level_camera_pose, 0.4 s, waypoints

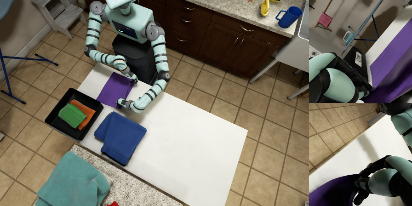R -150 1156 636, -10 99 -11, 90 5 -44, 0, tips 18 53 100, 17 61 105, 5 28 99. L -233 1148 450, -40 91 8, 84 40 -36, 0, tips 10 -36 103, 18 -36 103, 3 -39 106. Base. Camera 2014, 1 93 37, 100 -1 0
R462789409490599489590505456000t500500500i500500500m500500500 L442787363460591508584540464000t500500500i500500500m500500500 B500500500

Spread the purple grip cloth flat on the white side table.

R468795406490599489590505456000t499514491i500485496m500502501 L447793360461592507585538465000t509466478i497522485m502513491
